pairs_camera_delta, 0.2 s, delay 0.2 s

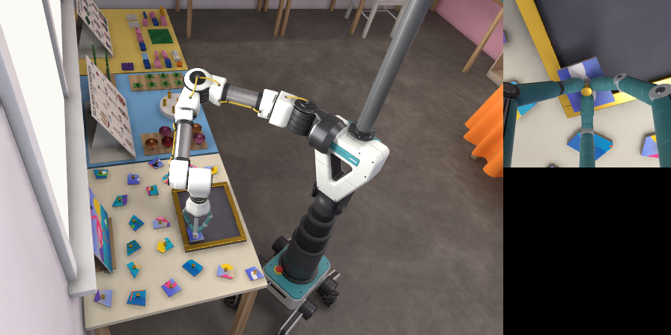R -209 239 1499, -15 68 72, 85 46 -25, 8, tips 0 -10 199, 9 5 199, -9 5 199. Base. Camera 1328, 16 -68 -72

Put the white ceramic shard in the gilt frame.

position x=-2 y=+9 z=+9 rotation rx=-0.3 ry=+0.5 rz=+0.4 grip=-8 thumb thumb_x=+0 thumb_y=+7 thumb_z=-2 index index_x=-10 index_y=-6 index_z=-4 middle middle_x=+9 middle_y=-5 middle_z=-3 | base forward=+0 left=+0 turn_left=+0.0
